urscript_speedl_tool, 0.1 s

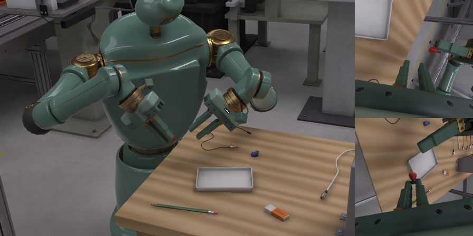R -75 688 1245, 61 78 -14, 73 -63 -26, 10. L 6 701 1292, -78 62 -4, -62 -78 5, 21. Camera 813, -3 45 89, 100 7 0

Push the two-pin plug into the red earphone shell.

speedl(in_tool([0.045, 0.014, 0.008, 0.26, -0.06, 0.63]), a=5) # right
rq_move(255) # right
speedl(in_tool([-0.109, -0.098, -0.055, 0.58, 0.16, -0.39]), a=5) # left
rq_move(207) # left
